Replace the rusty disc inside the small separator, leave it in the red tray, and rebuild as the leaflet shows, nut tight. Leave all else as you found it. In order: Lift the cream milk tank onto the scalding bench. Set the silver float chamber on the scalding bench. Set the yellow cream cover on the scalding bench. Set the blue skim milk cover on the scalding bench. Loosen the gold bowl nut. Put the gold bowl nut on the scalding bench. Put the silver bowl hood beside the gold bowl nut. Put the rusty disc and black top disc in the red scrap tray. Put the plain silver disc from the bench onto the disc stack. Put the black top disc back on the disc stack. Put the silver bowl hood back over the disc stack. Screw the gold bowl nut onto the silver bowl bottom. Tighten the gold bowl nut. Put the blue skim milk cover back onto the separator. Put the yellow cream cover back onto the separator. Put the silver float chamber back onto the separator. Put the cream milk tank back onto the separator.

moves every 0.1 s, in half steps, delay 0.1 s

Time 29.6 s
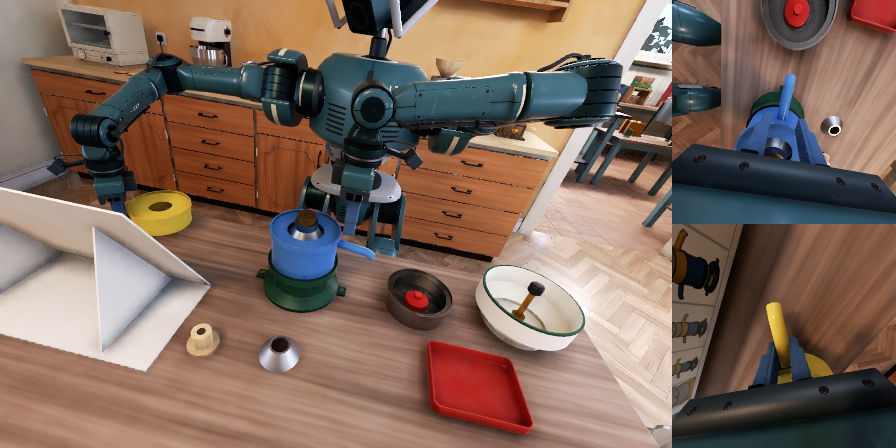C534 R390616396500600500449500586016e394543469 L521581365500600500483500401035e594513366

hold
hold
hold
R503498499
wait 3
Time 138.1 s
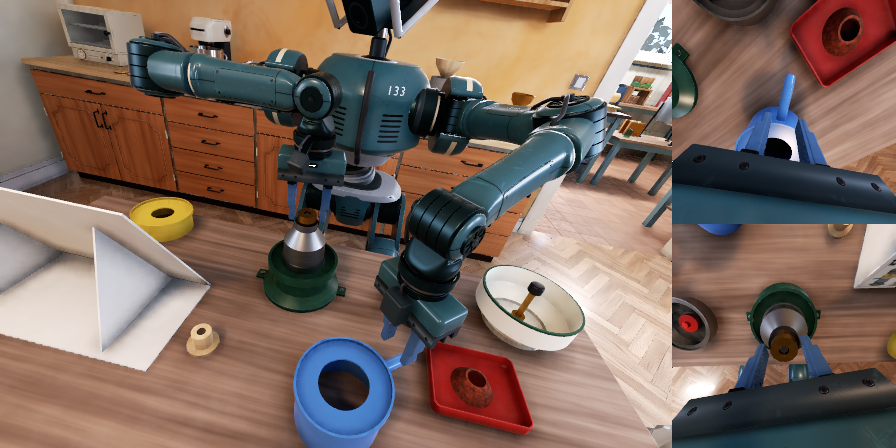C534 R500580369500600502403500476046e429528392 L539598315500600500551500414034e594525362

R500500500501432498500
R500500500
R500500500500496500500
R500500500500500500460
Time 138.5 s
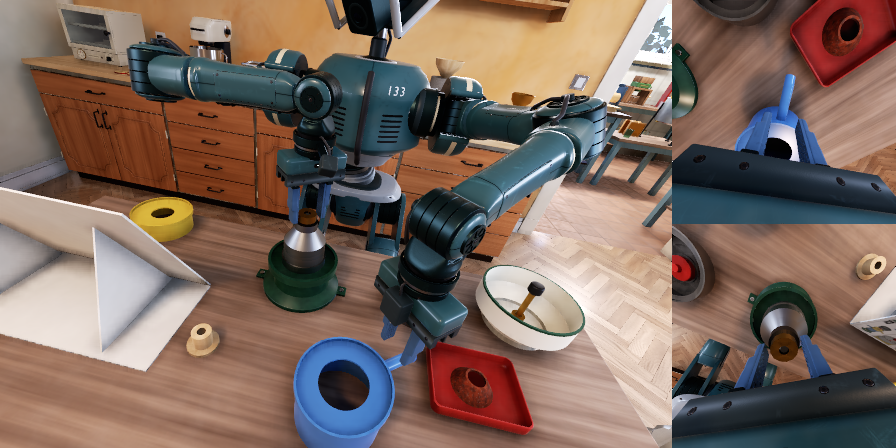C534 R500580369500600502415501448046e429529392 L539598315500600500551500414034e594524362

R500500500500500500460
R500500500500500500460
R500500500500500500464
hold
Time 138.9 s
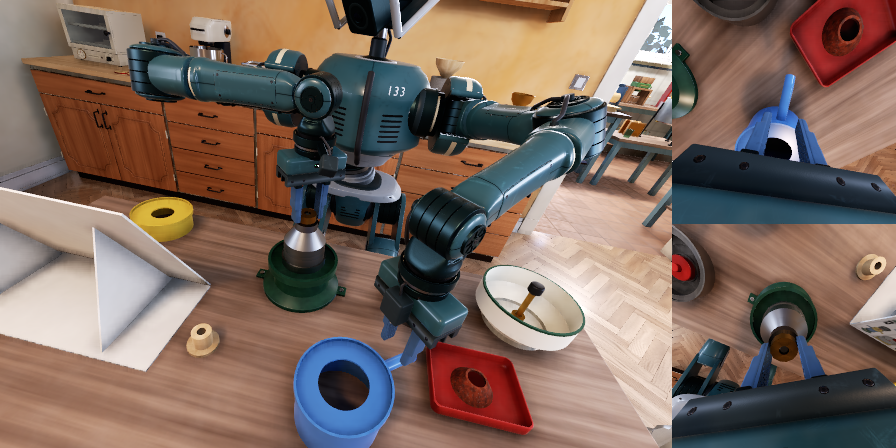C534 R500580369500600502415501448035e429529392 L539598315500600500551500414034e594524362

hold
R500500500500508500500
R500500500499546502500
R500500500499588502500e504484501
R500500500499608502500
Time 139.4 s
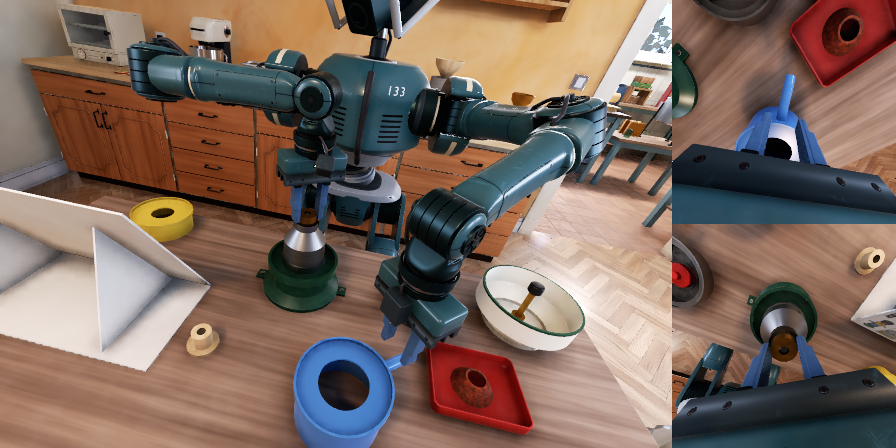C534 R500580369500600502405501468035e429528392 L539598315500600500551500414034e594524362

R500500500499614502500
R500500500498614503500
R500500500498612503500e503482502
R500500500499612502500
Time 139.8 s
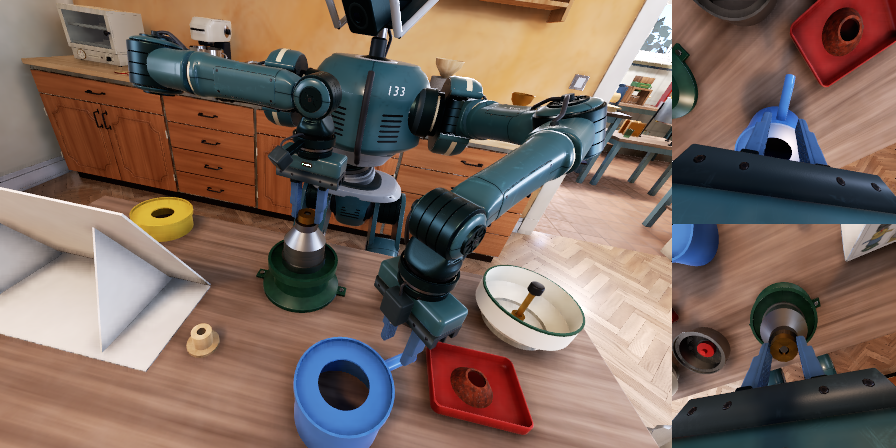C534 R500580369500600501413500549035e429525393 L539598315500600500551500414034e594525362

R500500500499614502500
R500500500501614503500e504484501
R500500500501614503500
R500500500499614502500
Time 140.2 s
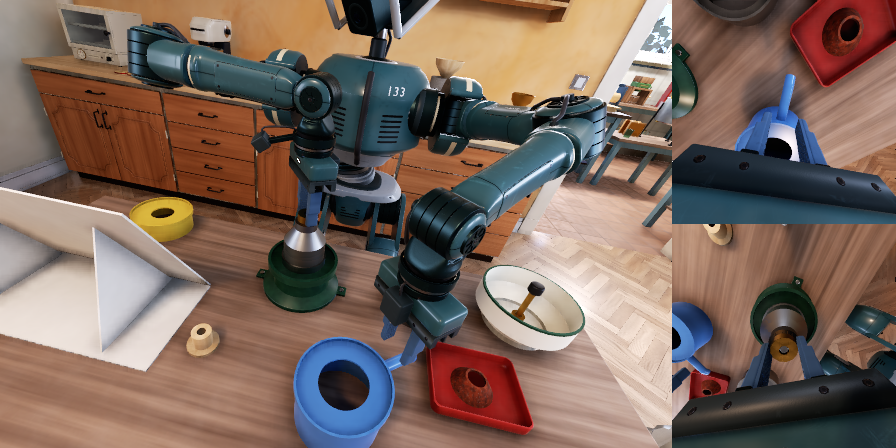C534 R500580369500600502477498597035e429522393 L539598315500600500551500414034e594524362

R500500500499612502500e505480503
R501500498499612502500
R501500498499614502500
R501500498499612502500e504478505
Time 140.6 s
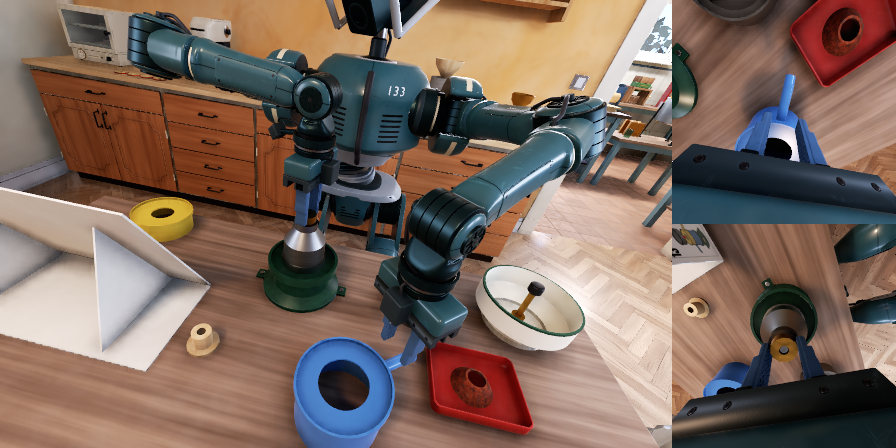C534 R500580369500600502557498582035e430519394 L539598315500600500551500414034e594525362

R501502498498614503500
R499502497498612503500
R498502499498614503500
R498502499498612503500e505476506
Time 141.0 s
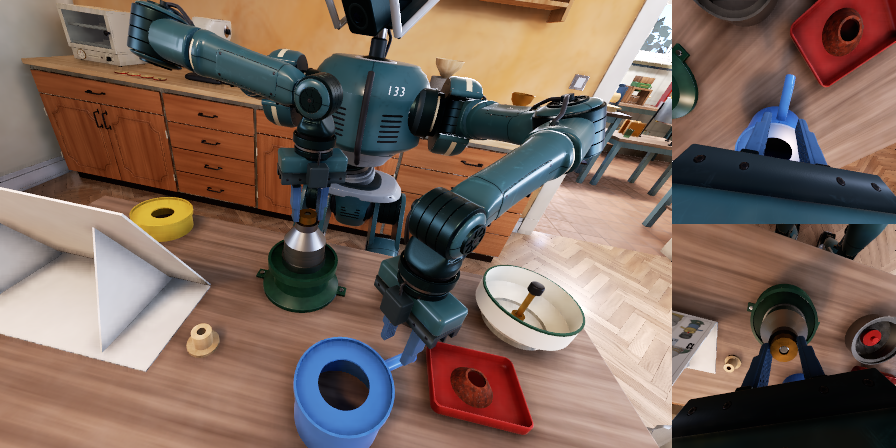C534 R500580369501600502599499513035e430515395 L539598315500600500551500414034e594525362

R498500499498614503500
R498500499498612503500
R498500499499614504500
R498500499499612504500e513470506
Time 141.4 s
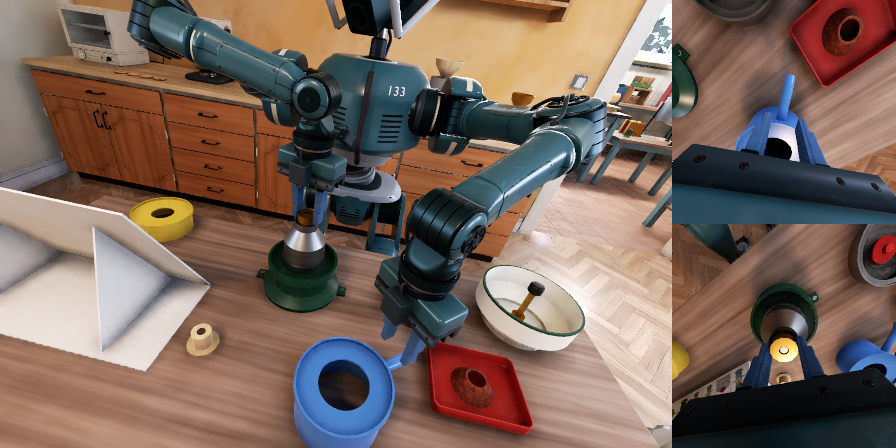C534 R500580369501600501576500436035e432510397 L539598315500600500551500414034e594525362

R498502499501606503500
R498500499501566503500
R498500499501526503500
hold
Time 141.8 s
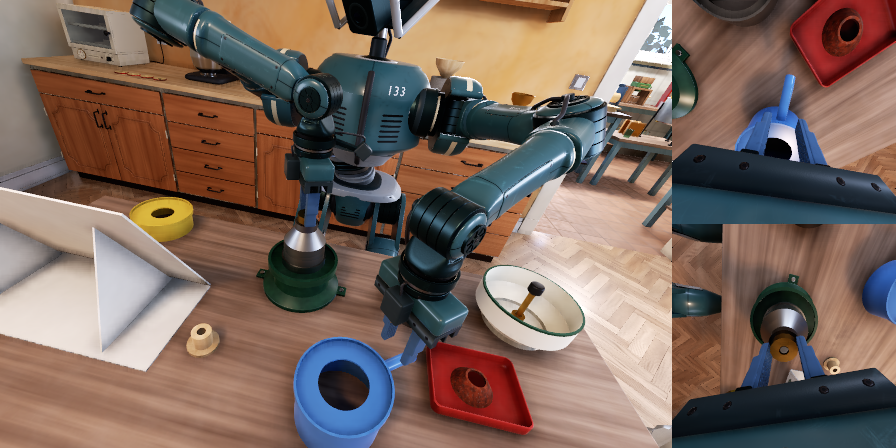C534 R500580369500600501526501403035e433506398 L539598315500600500551500414034e594524362

hold
R498500499500500500511
hold
hold
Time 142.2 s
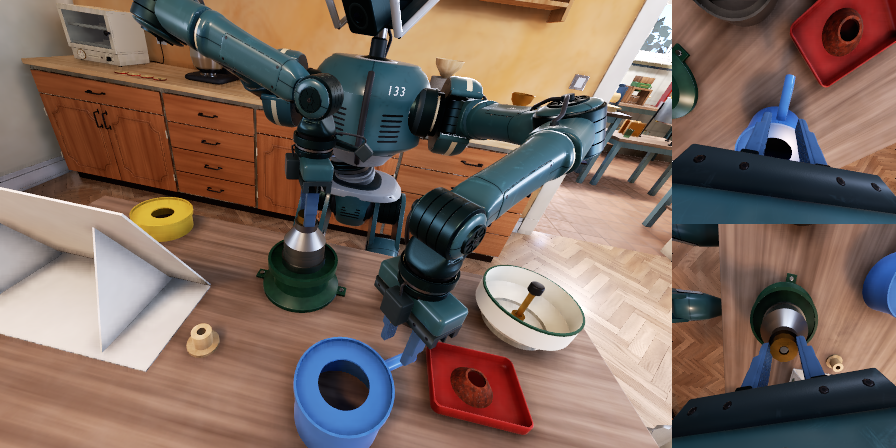C534 R500580369500600501525501403040e433506398 L539598315500600500551500414034e594524362

hold
R500500500502490501500
R500500500502452501500
R502500501501412498500
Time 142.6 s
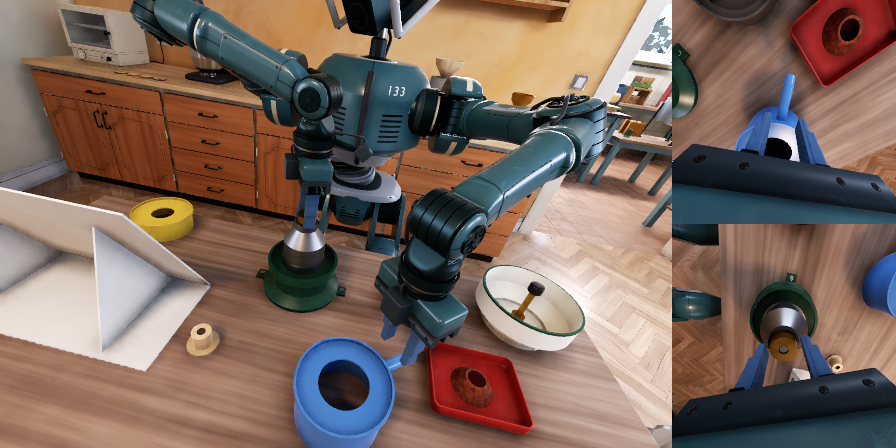C534 R500580369499600502531502405046e433507397 L539598315500600500551500414034e594524362

R500500500501392498500
R500500500501388498500
R500500500501390498500e493518495
R500502500501388498500
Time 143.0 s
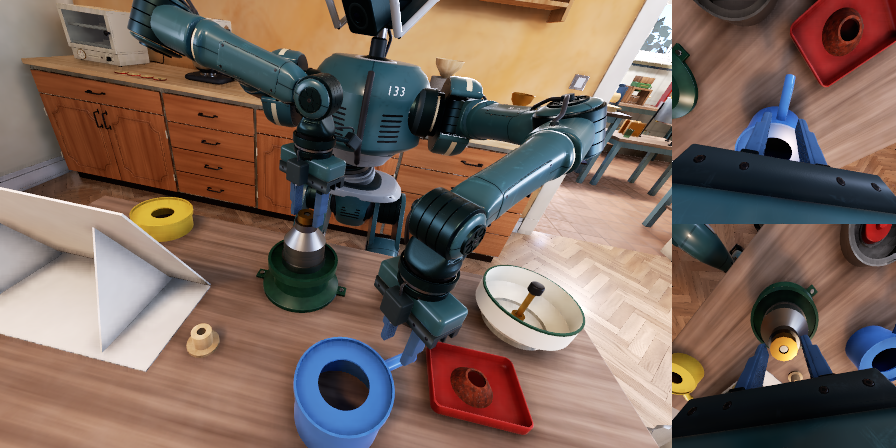C534 R500580369500600502589501455046e431512396 L539598315500600500551500414034e594524362

R500500500500388500500
R500500500500386500500
R500500500501388498500
R500500500503386499500
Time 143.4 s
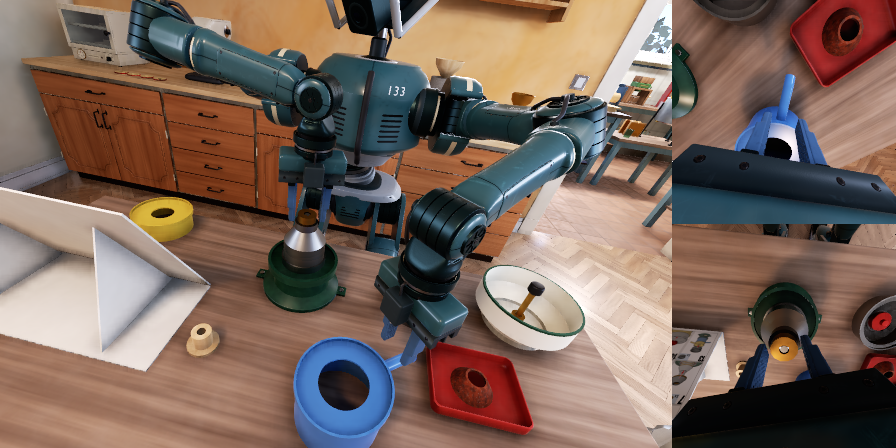C534 R500580369500600501593500536046e430517395 L539598315500600500551500414034e594524362

R500500500503388499500e498514496
R502500501501388498500
R502500501501388498500
R500500500501388498500
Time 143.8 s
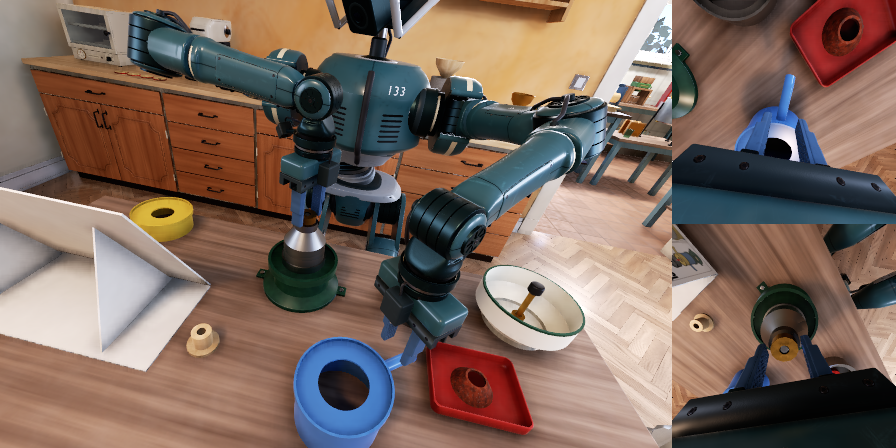C534 R500580369500600502537498593046e429521394 L539598315500600500551500414034e594524362

R500500500501388498500
R500500500501386498500e498508499
R500500500500388500500
R500500500500388500500
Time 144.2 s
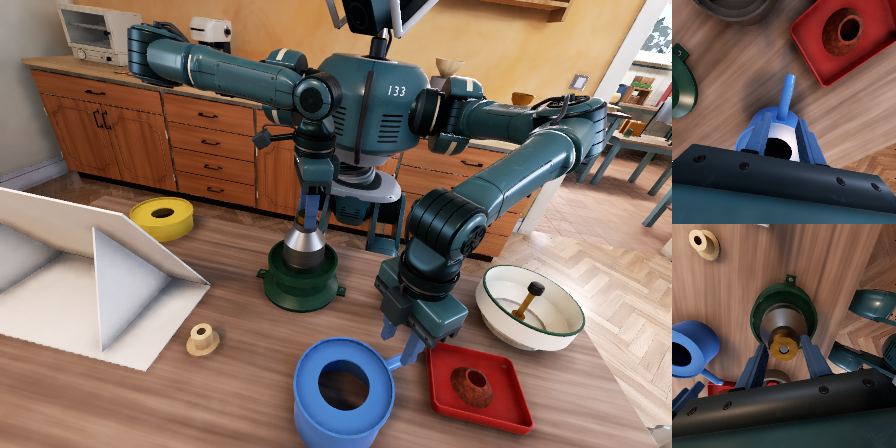C534 R500580369500600502456499590046e429523393 L539598315500600500551500414034e594524362

R500502500503388499500
R500500500503386499500
R500500500501388498500
R502500501501388498500
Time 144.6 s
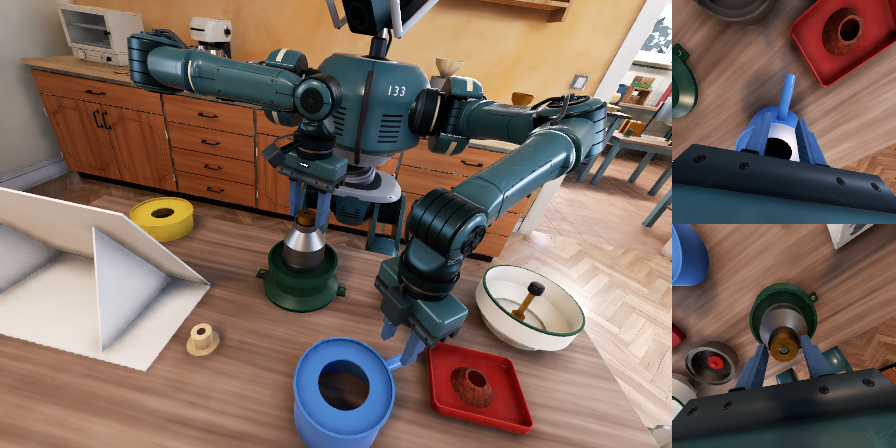C534 R500580369500600502404499528046e429527392 L539598315500600500551500414034e594524362

R500500500501386498500e501508498
R501500498501388498500
R500500500500386500500
R500500500500396500500
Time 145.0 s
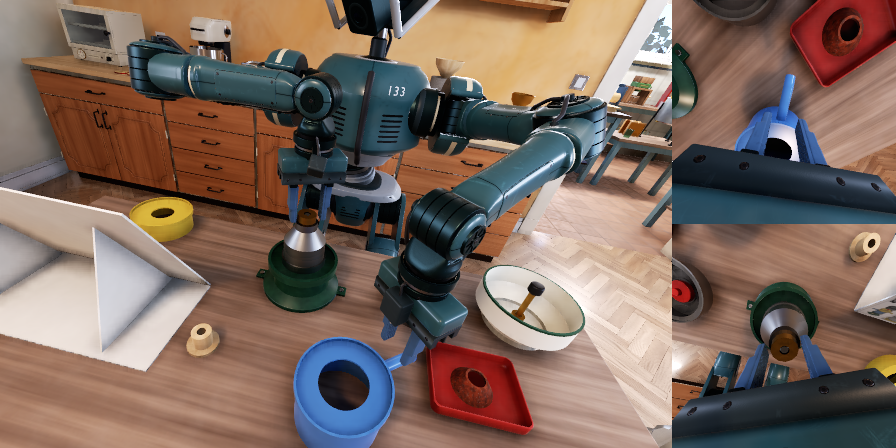C534 R500580369500600502415501448046e429530392 L539598315500600500551500414034e594524362

R500500500500432500500
hold
hold
R500500500500500500460
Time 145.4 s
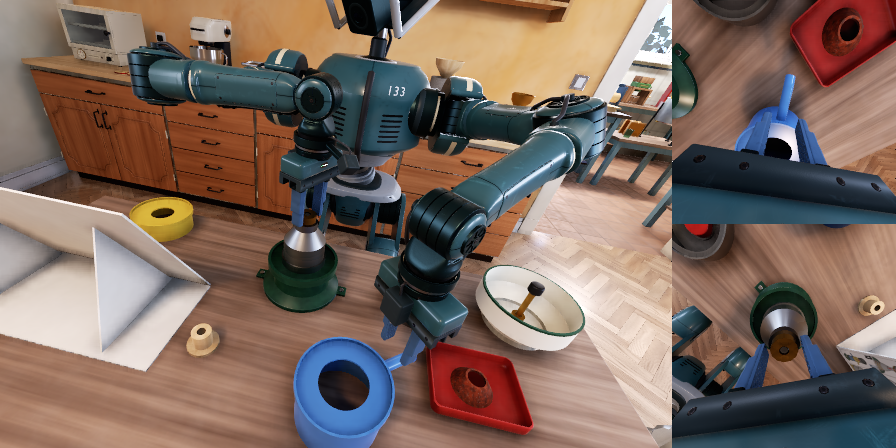C534 R500580369500600501442501418046e429531392 L539598315500600500551500414034e594524362

R500500500500500500460
R500500500500500500460
R500500500500500500465
R500500500500508500500
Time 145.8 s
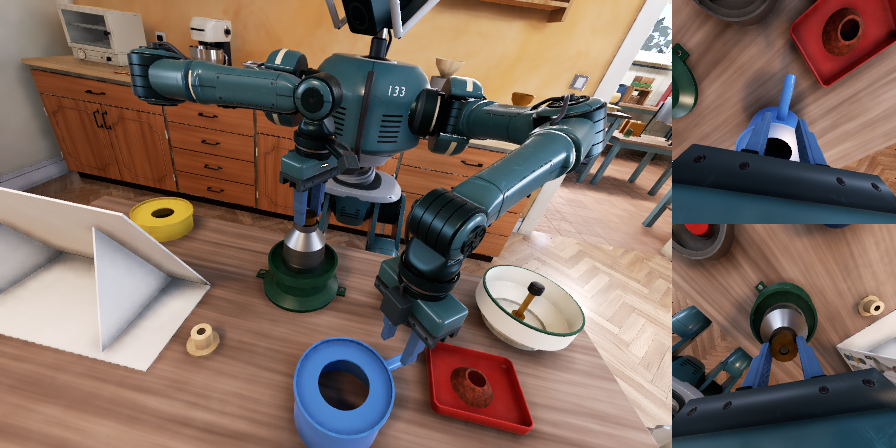C534 R500580369500600501442501418034e429531392 L539598315500600500551500414034e594524362

R500500500500546500500
R500500500500588500500e498486503
R500502500499608502500
R500502500499612502500
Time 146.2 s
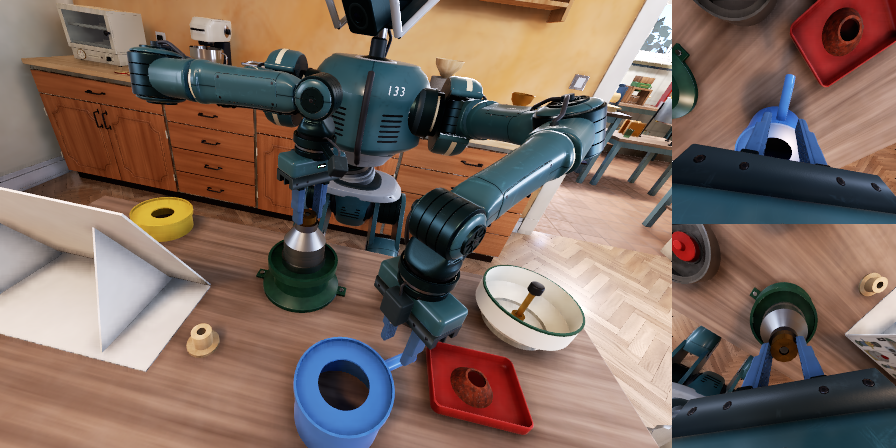C534 R500580369500600502414501450034e429529392 L539598315500600500551500414034e594524362

R500502500499614502500
R500502500499612502500e501484503
R500502500499612502500
R500504500498612503500
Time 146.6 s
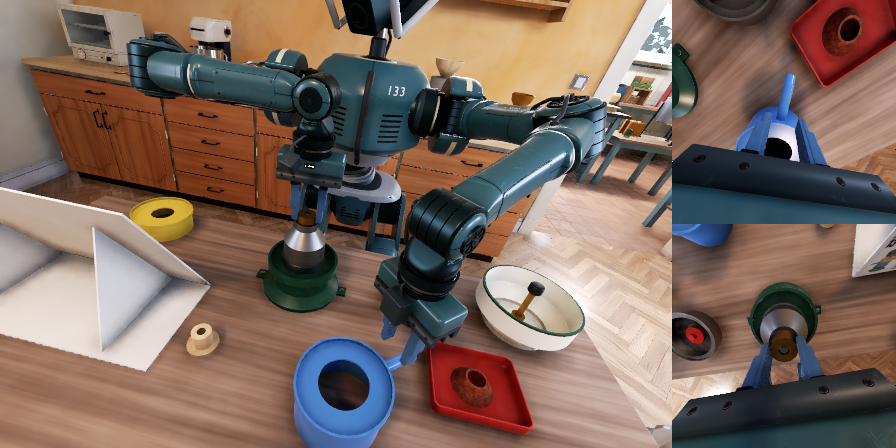C534 R500580369501600502405500531034e428526393 L539598315500600500551500414034e594525362

R500504500499612504500
R502504501501612503500e504484501
R502504501499612502500
R500504500499612502500
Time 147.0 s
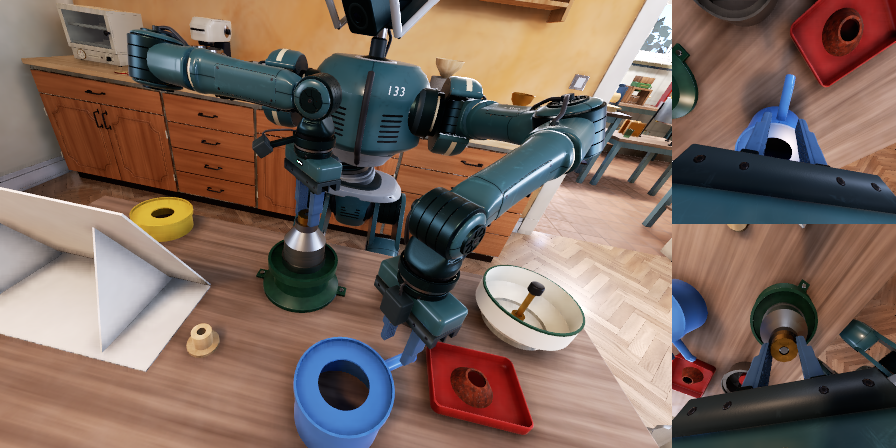C534 R500580369500600501468499595034e429523393 L539598315500600500551500414034e594524362

R500504500501614503500
R501506498499612502500e506482502
R501506498499612502500
R501506498499612502500
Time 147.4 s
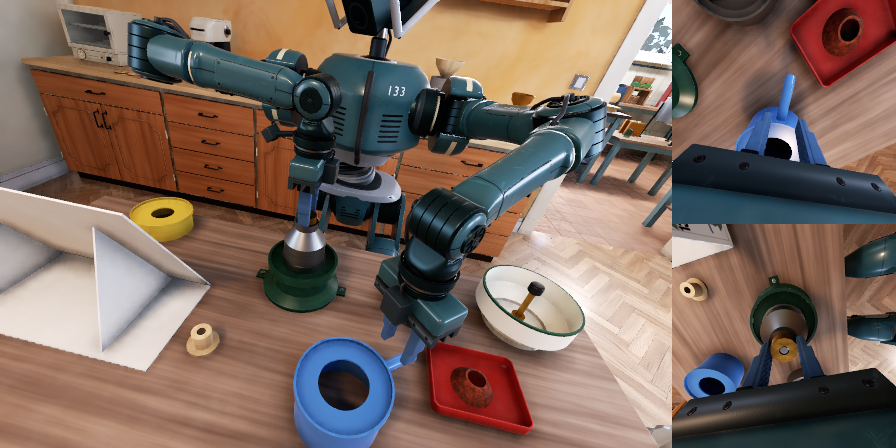C534 R500580369500600502539498592034e429520394 L539598315500600500551500414034e594525362

R499506497499612502500
R499506497498612503500e509480501
R499506497498612503500
R499508497498612503500
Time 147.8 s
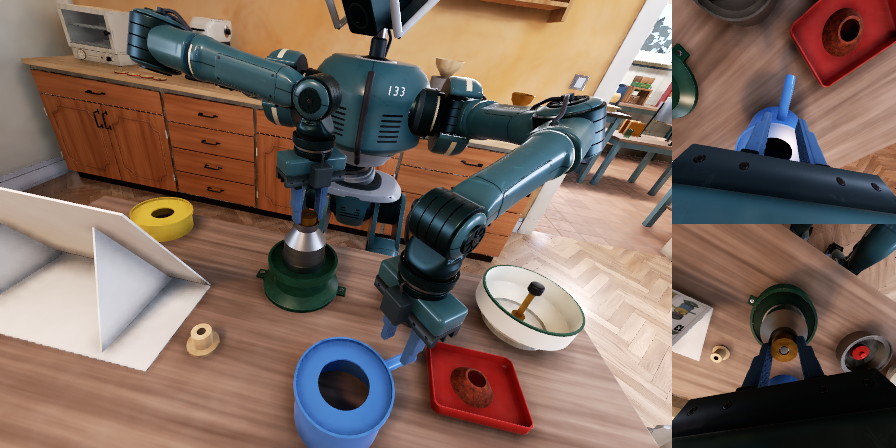C534 R500580369501600502597499523034e430516395 L539598315500600500551500414034e594524362

R499508497498612503500e509476504
R498508496498614503500
R498508496499614504500
R498508496499614504500
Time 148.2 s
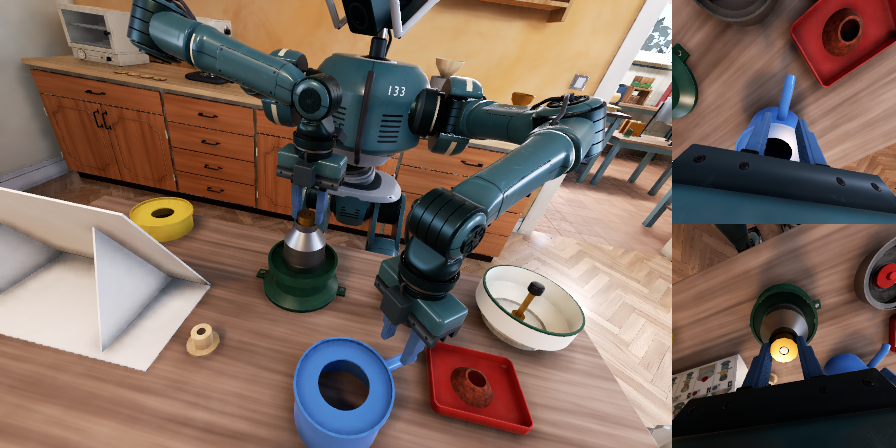C534 R500581369501600502588500452034e431512396 L539598315500600500551500414034e594525362

R497508498499614504500
R497508498499604502500e511476505
R497508498501568503500
hold
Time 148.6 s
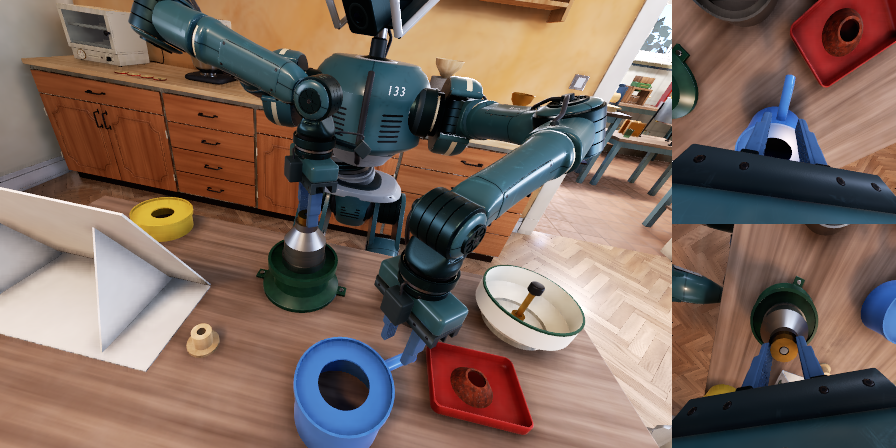C534 R500581369501600501530501405034e433507397 L539598315500600500551500414034e594524362

hold
hold
R498508499499502502514 L497520501500498500500
L496542502
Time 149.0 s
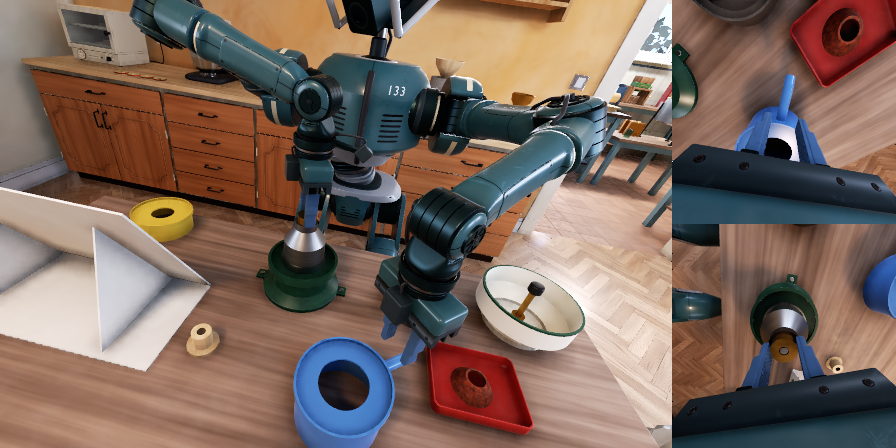C534 R500581369500600501526501403034e433507397 L539598315500600500551500414034e594525362

R498506499502500501500 L499560502
R499500497 L500564500
R501476498 L500552500
R497450501498498499486 L499534502498500499466
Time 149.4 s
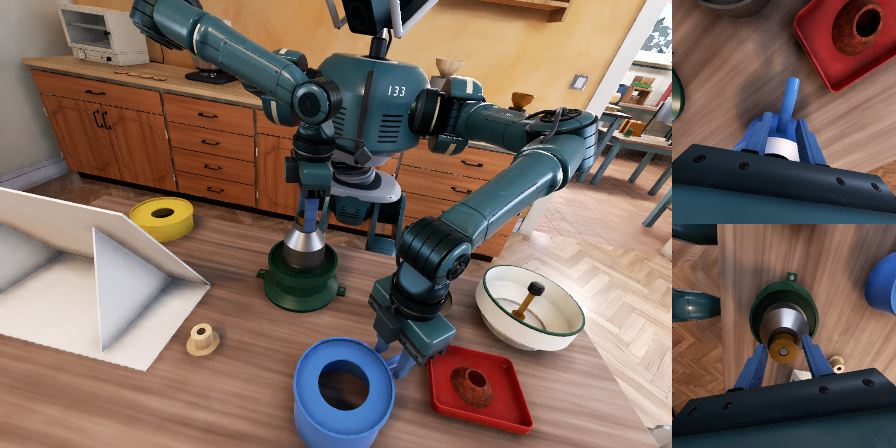C534 R500580369500600502525502403048e433507397 L539612315500600500551500414034e592531361

R475446507500488500500 L500516500
R452458513500476500500 L500506500500500500500
R438484516500468500500
R430506517500462500500
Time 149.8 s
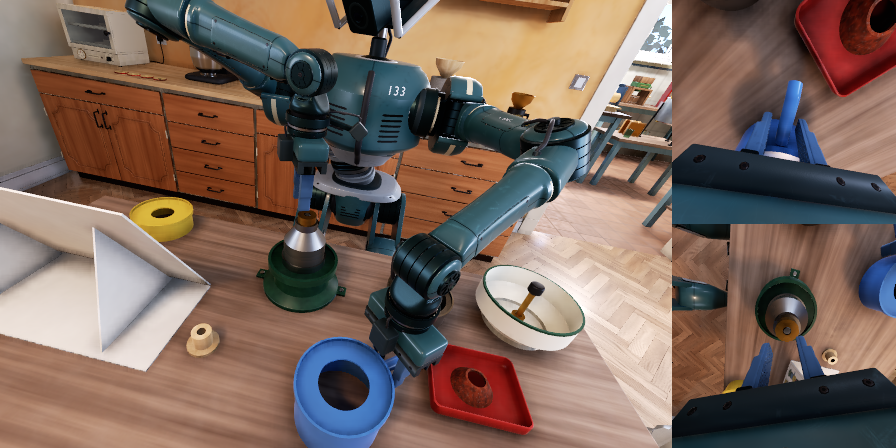C534 R493571371500600501536501407034e425506404 L539614315500600500552500414034e592532361

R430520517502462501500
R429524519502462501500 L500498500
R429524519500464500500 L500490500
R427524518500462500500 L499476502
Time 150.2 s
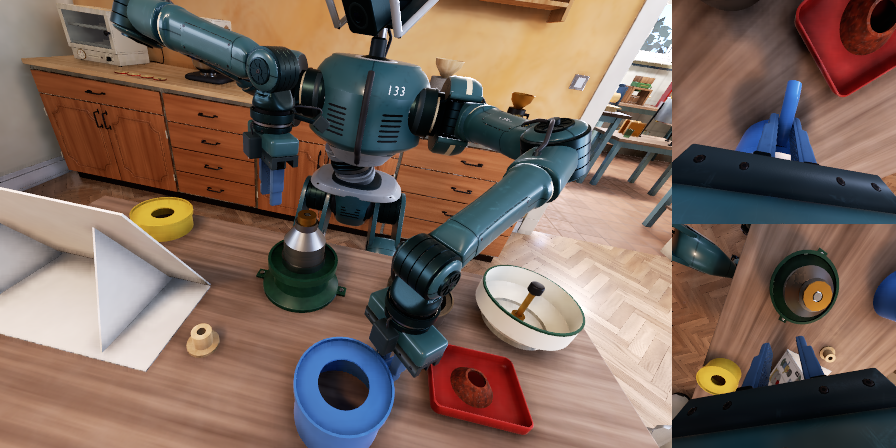C534 R478575374500600501561501421034e412513413 L539614315500600500552500414016e592532361

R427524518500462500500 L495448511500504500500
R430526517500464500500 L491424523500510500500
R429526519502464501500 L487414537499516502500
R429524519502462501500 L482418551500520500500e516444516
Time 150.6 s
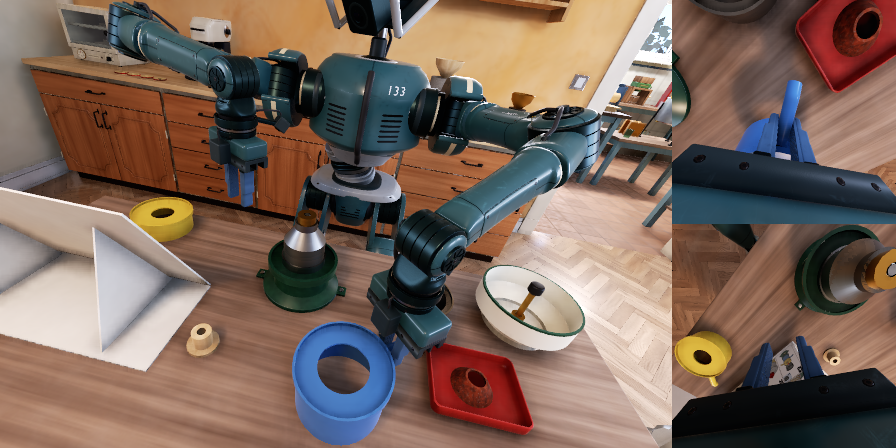C534 R462581378500600501580500440034e402521425 L538601319500600500547500412018e595524363

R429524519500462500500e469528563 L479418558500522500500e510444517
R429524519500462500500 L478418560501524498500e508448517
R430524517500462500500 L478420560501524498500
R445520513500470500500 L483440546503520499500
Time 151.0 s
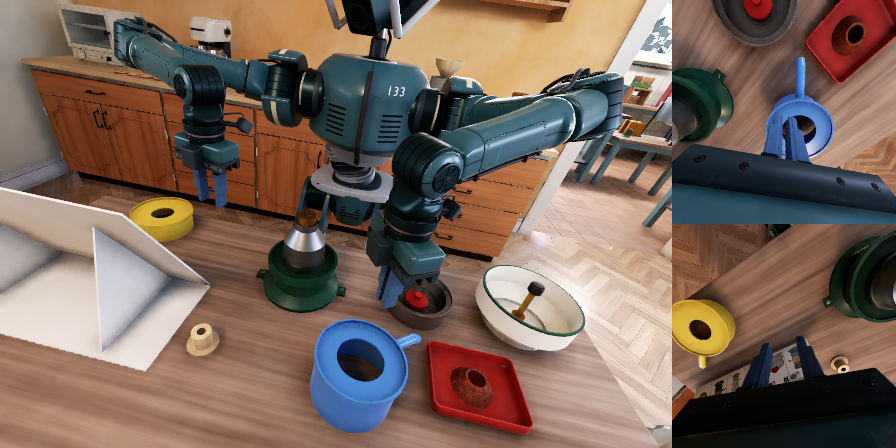C534 R447586382500600501594500465034e396527439 L533583331500600499532499405000e597513366

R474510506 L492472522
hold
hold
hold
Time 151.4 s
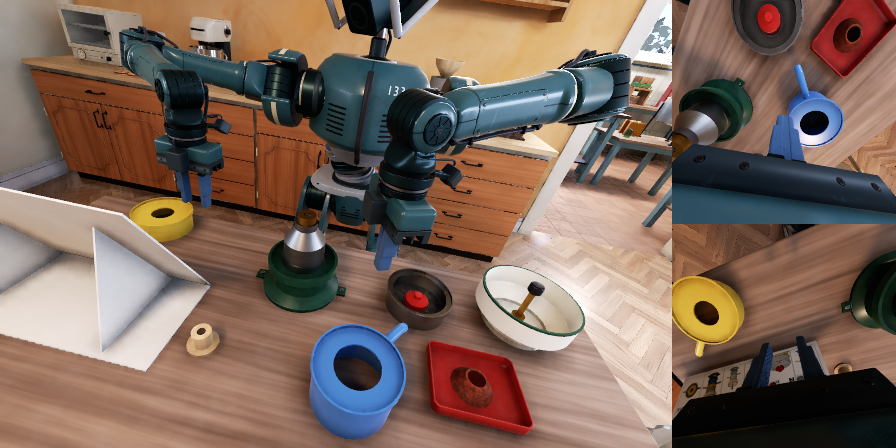C534 R442588383500600500597500474034e395529442 L532578335500600500525500403000e598511367

R488504504500492500500 L505510496500492500534
R477508506500484500500 L508520491500484500500
R463514508500474500500 L515534486500474500500
R453516512500466500500 L518542481500468500500
